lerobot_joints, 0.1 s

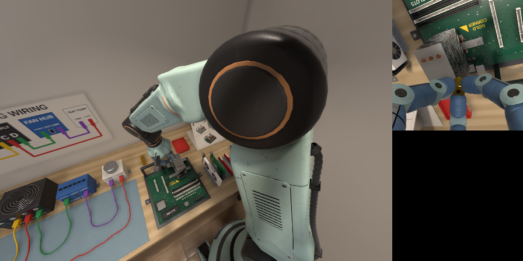R joints -25 12 112 -18 55 -4, 388 127 192, 2 -21 -98, 77 63 -12, 8, tips 0 -11 145, 11 6 146, -10 6 145. Torso joints 292. Base. Camera 43 172 696, 63 -33 -70, -47 -88 0
{"j1.pos": -25.1, "j2.pos": 12.3, "j3.pos": 111.9, "j4.pos": -17.7, "j5.pos": 55.4, "j6.pos": -4.1, "grip.pos": 6, "thumb_x.pos": 0.0, "thumb_y.pos": -11.2, "thumb_z.pos": 145.5, "index_x.pos": 11.4, "index_y.pos": 6.3, "index_z.pos": 145.9, "middle_x.pos": -9.7, "middle_y.pos": 6.3, "middle_z.pos": 145.4, "t1.pos": 291.8, "forward.pos": 0.0, "left.pos": 0.0, "turn_left.pos": 0.0}

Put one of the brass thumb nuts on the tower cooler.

{"j1.pos": -26.1, "j2.pos": 15.7, "j3.pos": 112.0, "j4.pos": -17.9, "j5.pos": 51.9, "j6.pos": -2.6, "grip.pos": 0, "thumb_x.pos": 0.0, "thumb_y.pos": -0.3, "thumb_z.pos": 139.5, "index_x.pos": -4.0, "index_y.pos": -1.9, "index_z.pos": 136.6, "middle_x.pos": 3.8, "middle_y.pos": -0.5, "middle_z.pos": 137.4, "t1.pos": 291.8, "forward.pos": -0.2, "left.pos": 0.0, "turn_left.pos": 0.0}
